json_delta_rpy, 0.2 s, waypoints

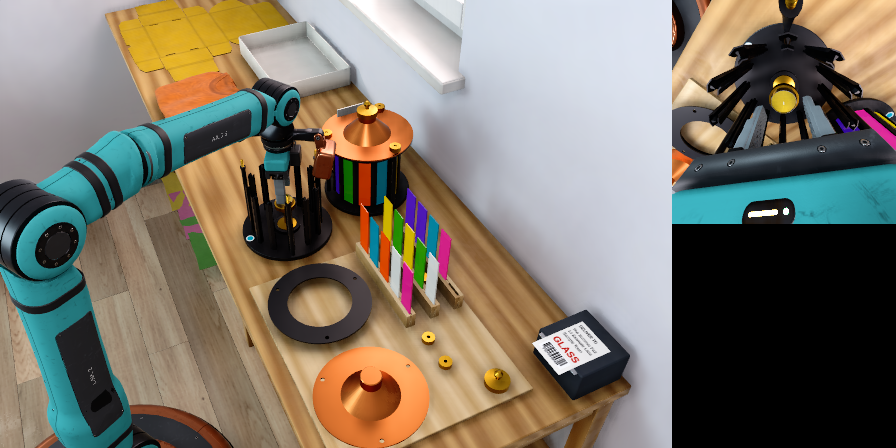R 599 216 123, 0 0 -100, 62 79 0, 52. Camera 84 -806 1072, 39 62 -68, 83 -56 -3

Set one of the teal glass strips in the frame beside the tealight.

{"arm": {"position": {"x": 2.0, "y": -6.4, "z": 72.7}, "rotation": {"roll": 0.0, "pitch": 0.0, "yaw": -1.0}}}
